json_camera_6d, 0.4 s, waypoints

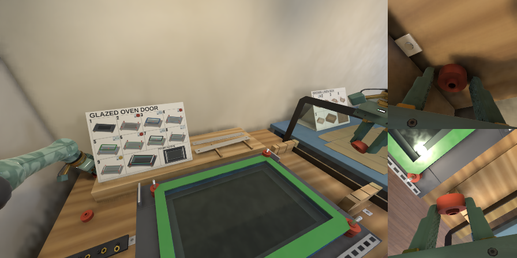R 507 46 384, 0 87 50, 7 -50 86, 36. L -500 226 664, 10 69 72, -94 -17 29, 50. Base. Head 0 30. Camera 535, 0 -87 -50
{"right": {"position": [0.507, 0.046, 0.384], "rotation": [-0.998, -0.031, 0.060, 0.067, -0.501, 0.863], "gripper": 0.036}, "left": {"position": [-0.500, 0.226, 0.664], "rotation": [-0.321, 0.707, -0.630, -0.942, -0.170, 0.289], "gripper": 0.050}, "base": [0.000, 0.000, 0.000], "head": [0.002, 0.523]}

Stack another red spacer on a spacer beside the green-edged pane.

{"right": {"position": [0.507, 0.046, 0.384], "rotation": [-0.998, -0.031, 0.060, 0.067, -0.501, 0.863], "gripper": 0.031}, "left": {"position": [-0.500, 0.225, 0.665], "rotation": [-0.320, 0.708, -0.629, -0.942, -0.170, 0.288], "gripper": 0.045}, "base": [0.000, 0.000, 0.000], "head": [0.001, 0.524]}
